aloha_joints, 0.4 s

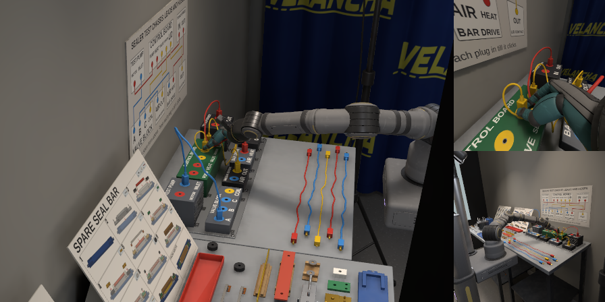R joints -41 75 -64 71 30 24 105, 709 -27 76, 69 10 -72, 11 -99 -3, 1, tips 19 31 103, 13 51 106, 6 38 53. Torso joints 575. Base. Camera 341 1757 969, 15 -88 -44, -98 -19 3
[-0.716, 1.314, -1.123, 1.234, 0.515, 0.422, 1.832, 0.01, 0.019, 0.031, 0.103, 0.013, 0.051, 0.106, 0.006, 0.038, 0.053, 0.575, 0.000, 0.000, 0.000]

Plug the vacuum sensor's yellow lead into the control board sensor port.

[-0.412, 0.991, -0.603, 1.393, 0.381, 0.026, 1.295, 0.00, 0.017, 0.062, 0.086, 0.020, 0.014, 0.085, 0.006, 0.037, 0.053, 0.574, 0.000, 0.000, 0.001]
